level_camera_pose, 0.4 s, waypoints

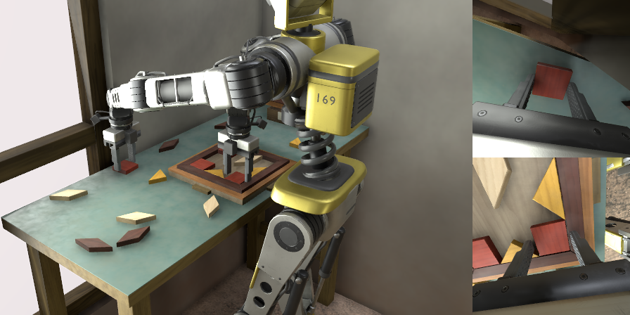R 11 737 1375, 0 100 1, 79 0 -62, 62. L -332 759 1481, 0 100 0, 52 0 85, 54. Base. Camera 782, 0 45 89, 100 -1 0
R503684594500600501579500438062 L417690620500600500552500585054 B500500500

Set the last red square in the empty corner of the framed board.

R504681596 L419683619500600500552500585044
